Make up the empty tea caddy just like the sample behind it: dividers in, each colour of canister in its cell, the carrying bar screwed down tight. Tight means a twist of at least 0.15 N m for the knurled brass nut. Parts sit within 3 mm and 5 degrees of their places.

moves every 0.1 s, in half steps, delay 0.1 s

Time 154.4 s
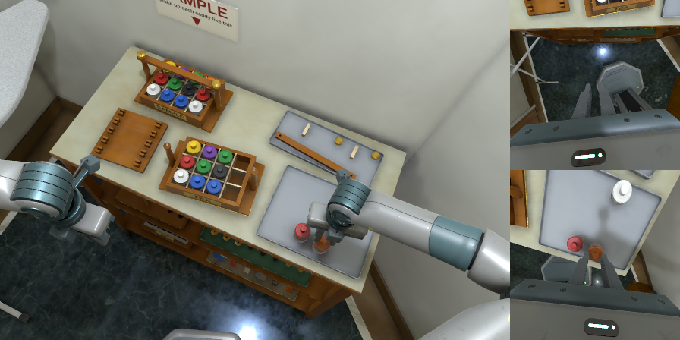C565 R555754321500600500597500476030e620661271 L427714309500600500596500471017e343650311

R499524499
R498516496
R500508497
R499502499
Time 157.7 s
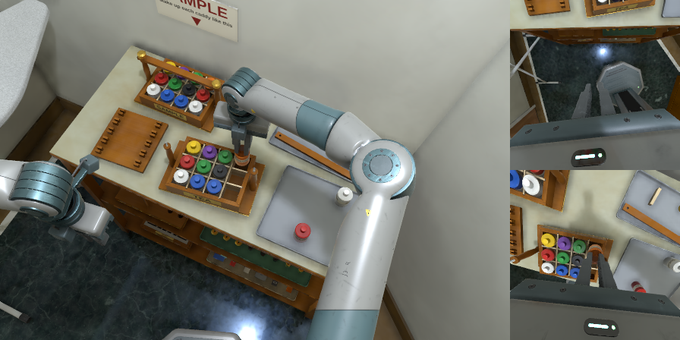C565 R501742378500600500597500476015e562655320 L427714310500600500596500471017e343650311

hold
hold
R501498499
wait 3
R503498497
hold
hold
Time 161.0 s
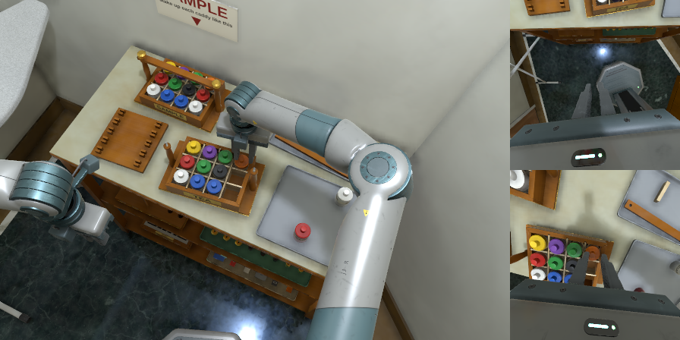C565 R505750377500600501597500476030e564659320 L427714310500600500596500471017e343650311

R615480438e606484441
R610490425e602484437
R601494414
R588498402
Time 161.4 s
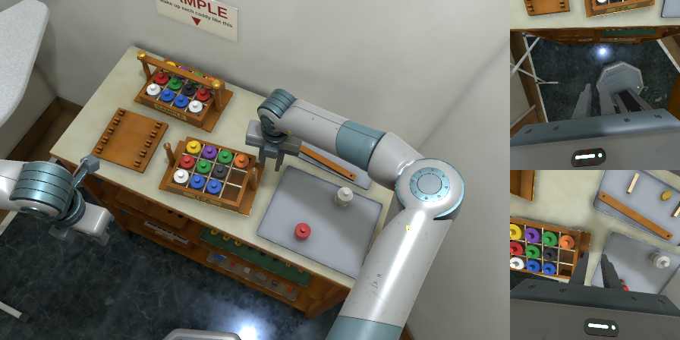C565 R523746368500600501597500476030e582655310 L427714310500600500596500471017e343650311

R578498392
R565502383
R553506379e573500426
R538514382497500500500
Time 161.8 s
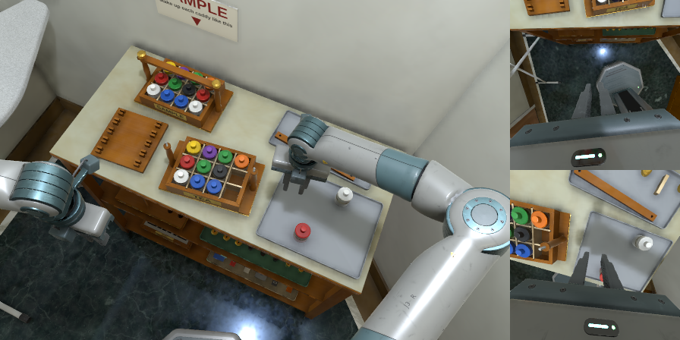C565 R537746351500600501597500476030e599654296 L427714309500600500596500471017e342650311

R526520392
R514528416
R507530446
R502522472
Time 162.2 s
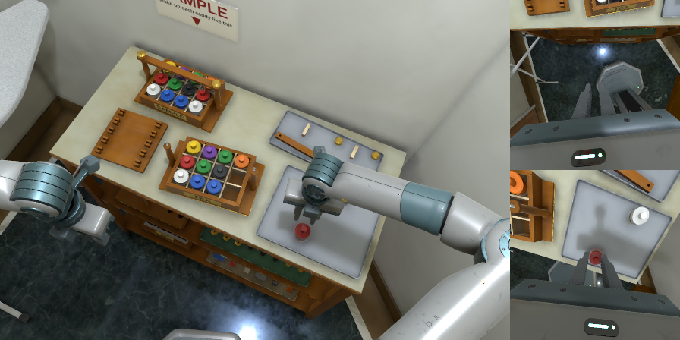C565 R543749332500600501597500476030e609656286 L427714309500600500596500471017e342650311

hold
hold
hold
hold
hold
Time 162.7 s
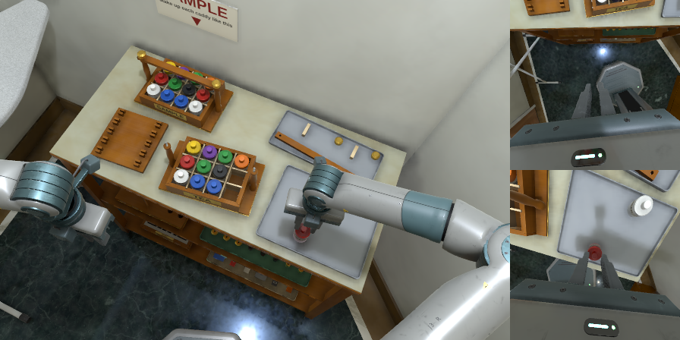C565 R543752329500600500597500476030e610657285 L427714309500600500596500471017e343650311

R499500499
hold
hold
R499498499
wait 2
R497510497
R497522497
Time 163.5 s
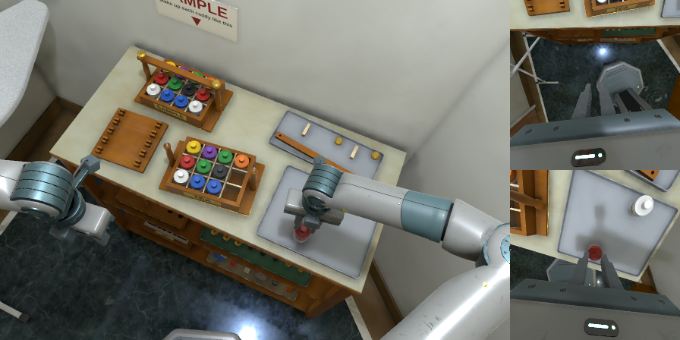C565 R543753329500600500597500476030e610657285 L427714309500600500596500471017e343650311

R497528497
R499524499
R500516497e496504507
R501508499
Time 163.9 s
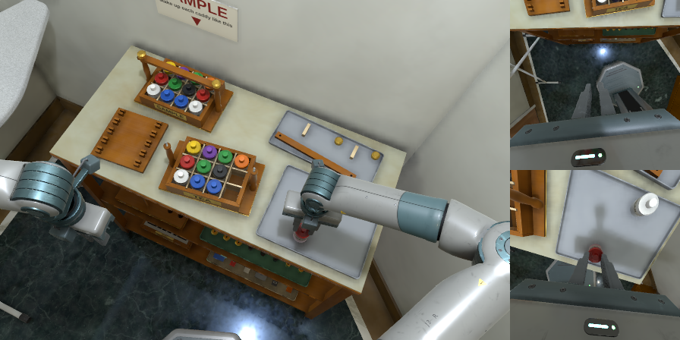C565 R542757329500600500597500476030e610660286 L427714310500600500596500471017e343650311

hold
R499500499
hold
R499498499500500500470
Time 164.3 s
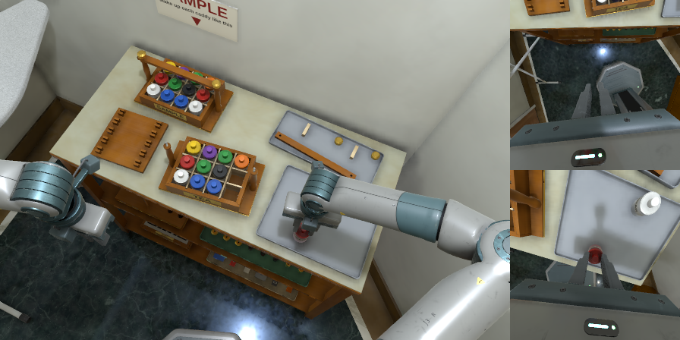C565 R543758329500600500597500476030e610659286 L427714309500600500596500471017e343650311

hold
hold
hold
R500486497
R500462497
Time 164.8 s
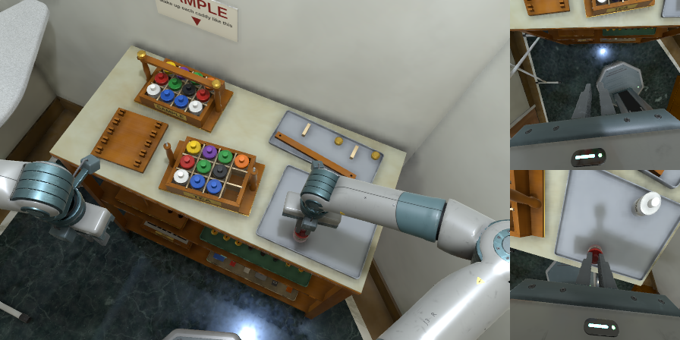C565 R543758329500600500597500476015e609659287 L427714309500600500596500471017e343650311

R483438500
R453426502
R421430510e446452548
R396444519e422454570
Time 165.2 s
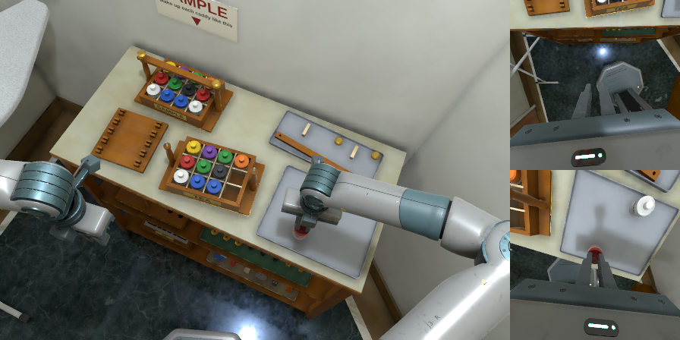C565 R540750329500600500597500476015e609656286 L427714309500600500596500471017e343650311

R383458532500500500500e407462580
R381470544e399474583
R388474559e398482577
R397478573e401490571
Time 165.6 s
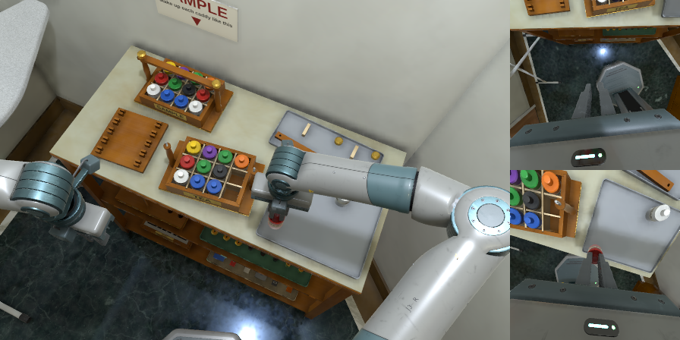C565 R522742334501600500597499476015e594648299 L427714310500600500596500471017e343650311

R409480587e404500566
R422484599e407508560
R436490605e413516553
R450500604e422524547
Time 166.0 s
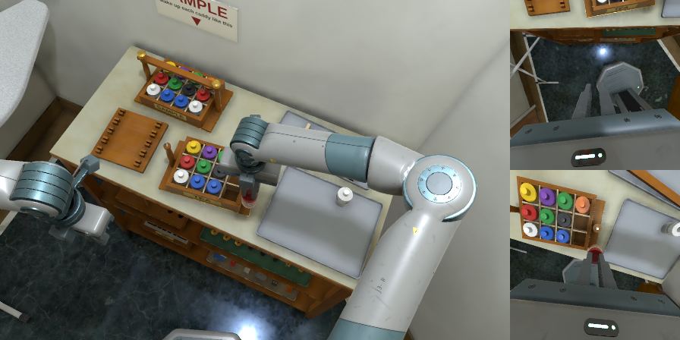C565 R505739349500600499597499476015e577647311 L427714310500600500596500471017e343650311

R465510588e440528537
R482522563e457530528
R492522537
hold
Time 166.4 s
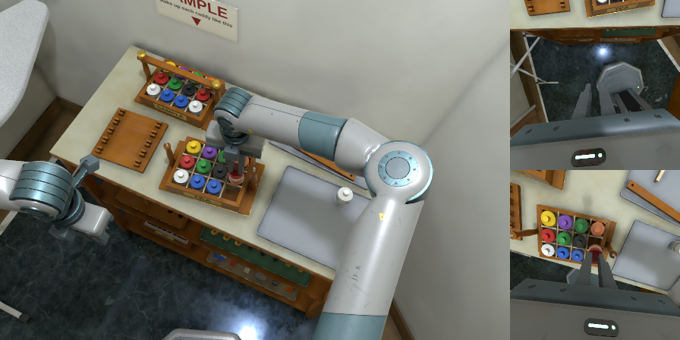C565 R498740365500600499597500476015e566651318 L427714310500600500596500471017e343650311

R502504504
hold
hold
hold
hold
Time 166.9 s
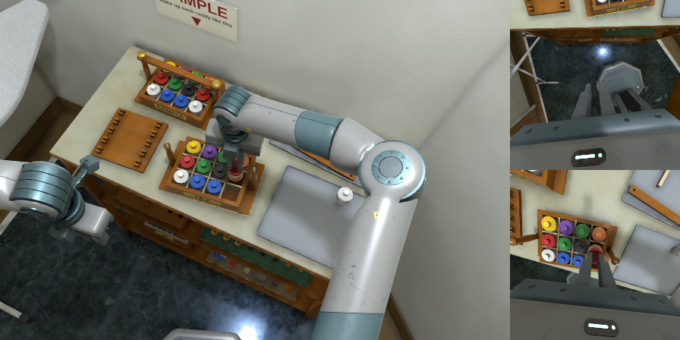C565 R498742367500600500597500476015e565652318 L427714309500600500596500471017e343650311

R503498497
hold
R503498497
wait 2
R501508499
R501518499
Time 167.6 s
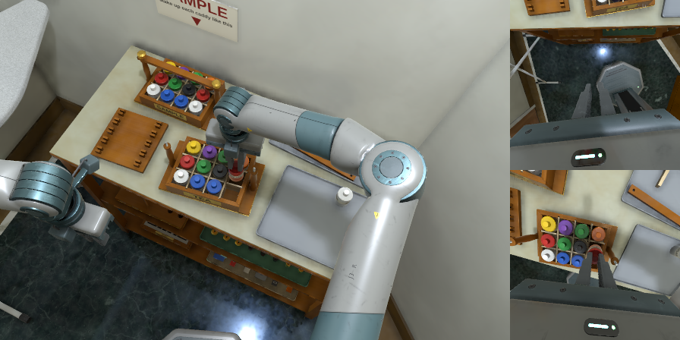C565 R498742367500600500597500476015e565652318 L427714309500600500596500471017e343650311

R501534499
R501544499
R501552499
R500552497
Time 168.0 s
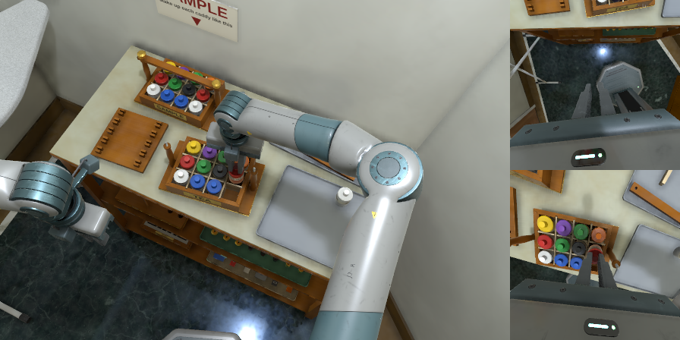C565 R498747367500600500597500476015e565655319 L427714309500600500596500471017e343650311

R500542497
R500528497
R501514499
hold
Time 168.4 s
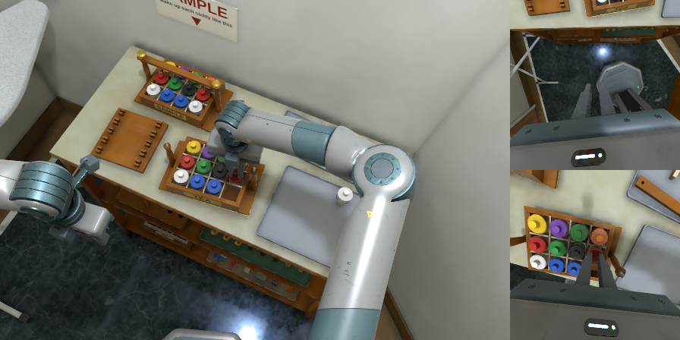C565 R498755367500600500597500476015e564660320 L427714310500600500596500471017e343650311

R501502499
R501500499500500500512
hold
hold
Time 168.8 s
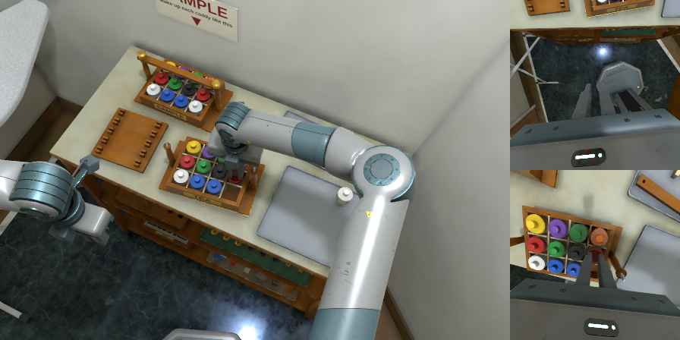C565 R498756367500600500597500476025e564661321 L427714309500600500596500471017e343650311

hold
hold
hold
R500470497
R501440499500500500503e503466491
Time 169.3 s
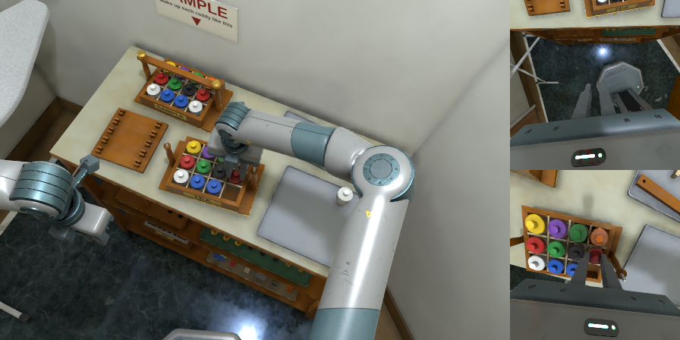C565 R498756367500600500597500476027e564661321 L427714309500600500596500471017e343650311

R506402497e505446486
R515384495e512436479
R539382491
R568396487
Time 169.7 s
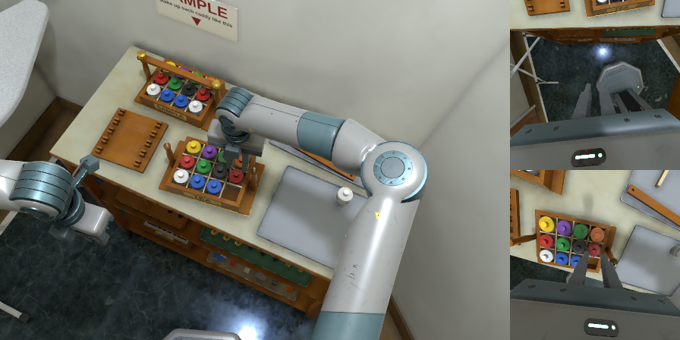C565 R499740367500600500597500476030e566653318 L427714309500600500596500471017e343650311

R597432482
R620470479
R630506477e594512448
R632524477e594522446
